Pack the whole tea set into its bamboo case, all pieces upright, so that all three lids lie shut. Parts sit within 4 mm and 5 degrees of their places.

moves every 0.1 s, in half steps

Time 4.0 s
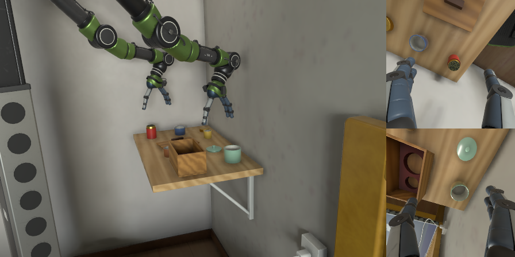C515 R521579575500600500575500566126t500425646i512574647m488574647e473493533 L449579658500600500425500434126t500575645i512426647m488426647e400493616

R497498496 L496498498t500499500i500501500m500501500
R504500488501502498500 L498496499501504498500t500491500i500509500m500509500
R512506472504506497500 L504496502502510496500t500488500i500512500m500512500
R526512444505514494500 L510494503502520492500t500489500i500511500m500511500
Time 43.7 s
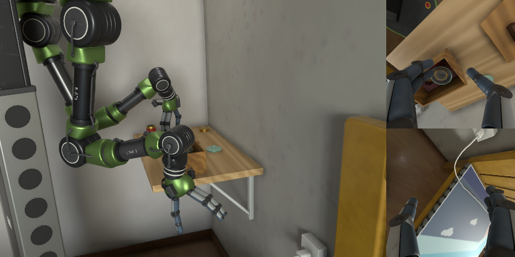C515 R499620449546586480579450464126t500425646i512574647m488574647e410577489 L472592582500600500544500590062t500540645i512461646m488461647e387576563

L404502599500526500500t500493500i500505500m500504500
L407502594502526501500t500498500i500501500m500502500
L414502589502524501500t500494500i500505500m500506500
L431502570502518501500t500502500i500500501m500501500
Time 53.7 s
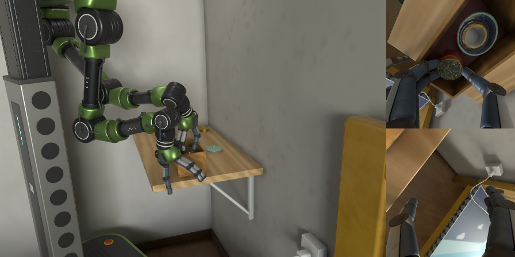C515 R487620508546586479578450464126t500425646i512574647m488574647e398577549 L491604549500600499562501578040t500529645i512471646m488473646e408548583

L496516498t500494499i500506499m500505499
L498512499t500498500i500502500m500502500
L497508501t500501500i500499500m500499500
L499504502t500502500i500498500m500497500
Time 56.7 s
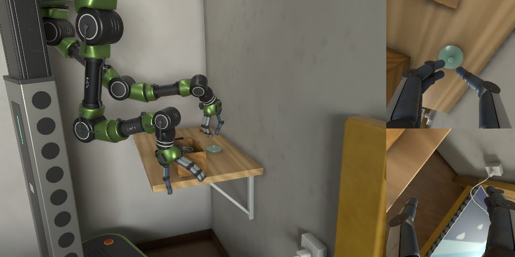C515 R487620509546586479578450464126t500425646i512574647m488574647e398577549 L518606605500600500581500559021t500519645i512481647m488481647e419549610

hold
hold
L497498501500500500500
hold
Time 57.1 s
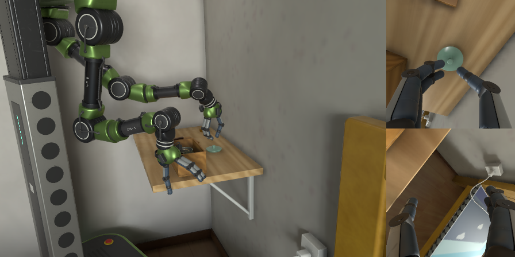C515 R487620508546586479578450464126t500425646i512574647m488574647e398577549 L518608605500600501581500559023t500520645i512481647m488481647e418549610

hold
L498516499
L500532500498502499500
L500544500
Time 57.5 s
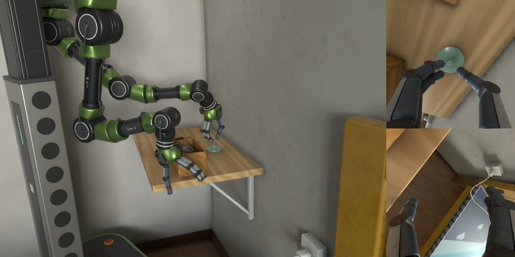C515 R487620508546586479578450464126t500425646i512574647m488574647e398577549 L518611605500600500581500559023t500520645i512481647m488481647e419548610

L499544502
L497540501
L497534501t500496500i500505500m500505500
L497522501t500495500i500506500
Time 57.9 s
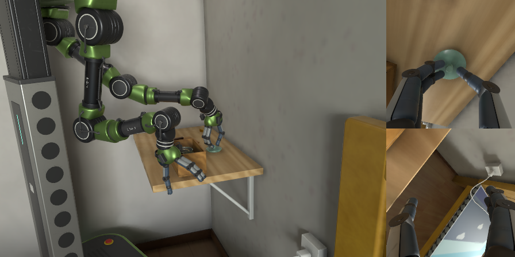C515 R487620508546586479578450464126t500425646i512574647m488574647e398577549 L518618605500600500581500558019t500519646i512482647m488483647e420547610

L498512499t500495500m500505500
Lt500495500i500506500m500506500
Lt500495500i500506500m500505500
L497502501t500495500i500506500m500505500
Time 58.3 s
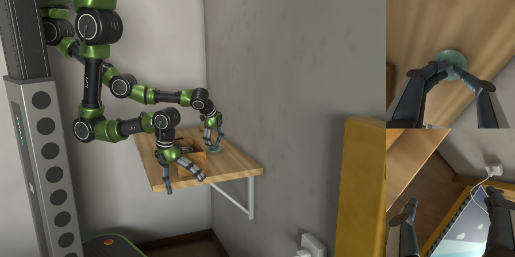C515 R487620508546586479578450464126t500425646i512574647m488574647e398577549 L518619605500600500581500559009t500514646i512487647m488489647e420547610

Lt500500499i500506500m500506500
Li500501500m500506500
Lt500496499i500504499m500502499
Lt500491498i500504498m500502498
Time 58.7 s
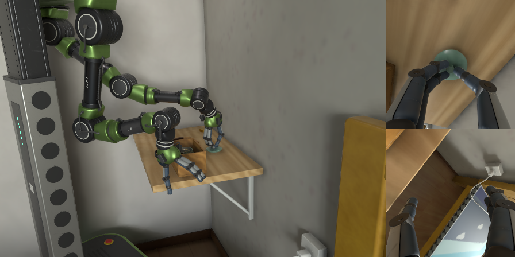C515 R487620508546586479578450464126t500425646i512574647m488574647e398577549 L518619605500600500581500558007t500514646i512489647m488492647e420547610

Lt500488496i500506497m500504497
Li500507497m500505497
Lm500506497
hold
L496500500m500506498
L496486500
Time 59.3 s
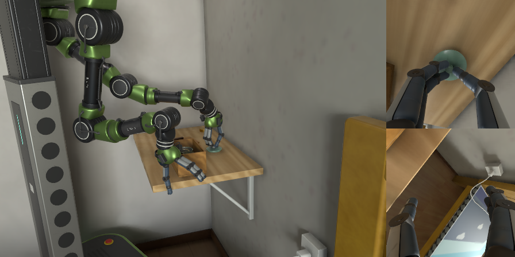C515 R487620508546586479578450464126t500425646i512574647m488574647e398577549 L518619605500600500581500559005t500512645i512489646m488491646e420547610

L496466500
L495434493
L489410483500498500500
L474400462
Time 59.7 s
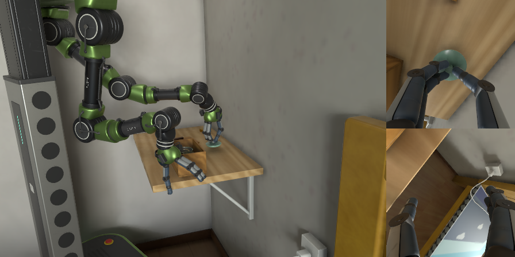C515 R488620509546586479578450464126t500425646i512574647m488574647e398577549 L518610604500600500581500559005t500511645i512489647m488491646e418549610

L461406440500496500500
L448424417500496500500
L441440405502494501500
L435454395501494503500
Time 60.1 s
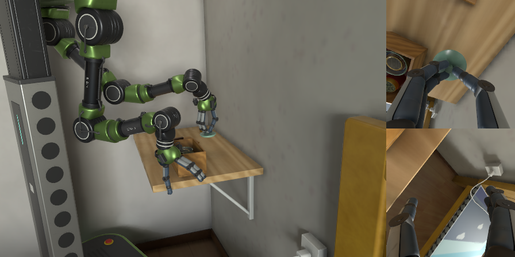C515 R487620508546586479578450464126t500425646i512574647m488574647e398577549 L510596592501600500579499561005t500511645i512489647m488491646e414553604

L434464392501494503500
L434468392499494502500
L435474395500494500500
L438488401500494500500
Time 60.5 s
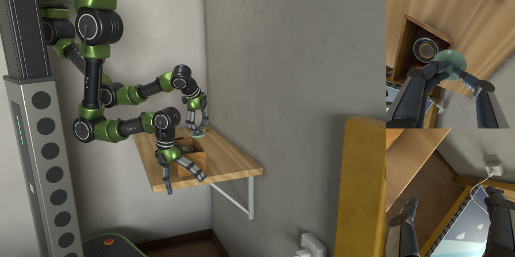C515 R487620508546586479578450464126t500425646i512574647m488574647e398577549 L500590573500600500577500564005t500511645i512489647m488491646e409554596

L445504414500494500500
L461520440
L477528466
L488522487
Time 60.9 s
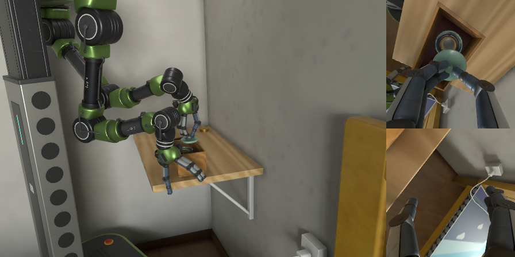C515 R487620508546586479578450464126t500425646i512574647m488574647e398577549 L492593561500600500575499566005t500511645i512489647m488491646e405555591

hold
L498502499
Lt500492497i500508497
hold
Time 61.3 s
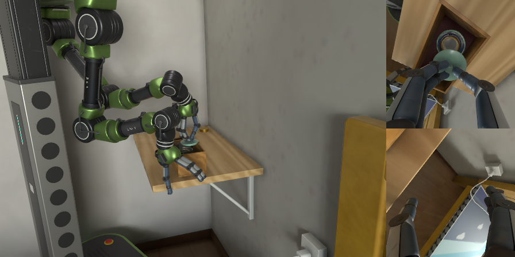C515 R487620509546586479578450464126t500425646i512574647m488574647e398577549 L492594561500600500575500566005t500511645i512489647m488491646e405555591

L496498503
L487500512
L477504524
L468510533
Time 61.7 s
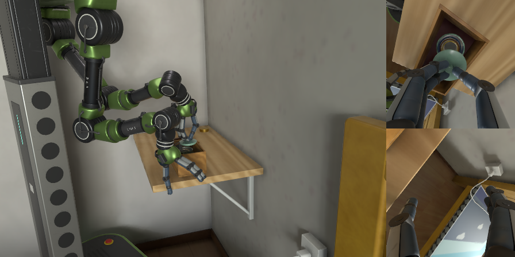C515 R487620508546586480578450464126t500425646i512574647m488574647e398577549 L490595563500600500575500566005t500511645i512489647m488491646e403557592

L466514536499500502500
L473526527
L485538517
L493542505
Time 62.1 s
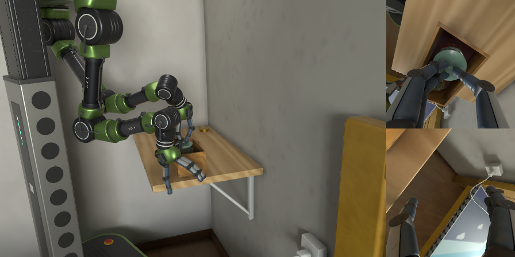C515 R487620509546586479578450464126t500425646i512574647m488574647e398577549 L486600567499600500575501566005t500511645i512489647m488491646e399562596

L496538503t500494498i500506498m500505498
L497524501t500498499i500502499m500502499
L497512501t500501500i500499500m500499500
Lt500502500i500498500m500498500
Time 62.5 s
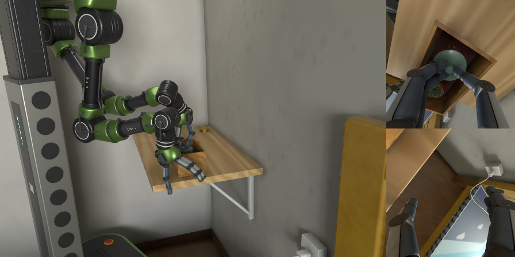C515 R487620508546586479578450464126t500425646i512574647m488574647e398577549 L486604567499600500575501566007t500513645i512488647m488490647e398562596

L498500499t500502500i500498500m500497500
L494500495i500498500m500498500
L490498493
L498498495
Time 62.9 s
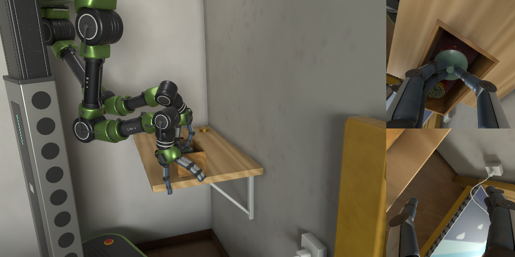C515 R487620508546586479578450464126t500425646i512574647m488574647e398577549 L485604567499600500575501566011t500515646i512486647m488488647e398562596

L509498500
L506498510t500499499
L495498515t500503500i500497500m500495500
L488500510t500505500i500495500m500493500
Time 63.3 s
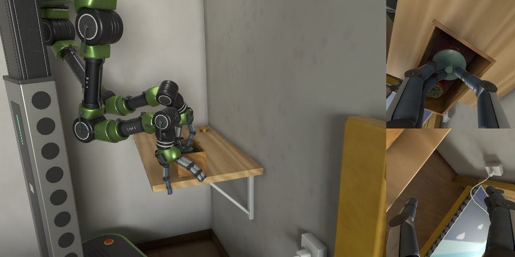C515 R488620508546586480578450464126t500425646i512574647m488574647e398577549 L486604568499600500575501566014t500516645i512484647m488486647e398562596

L492498498t500504500i500497499m500495500
L497494492t500505500i500496500m500494500
L499488493
L499480497
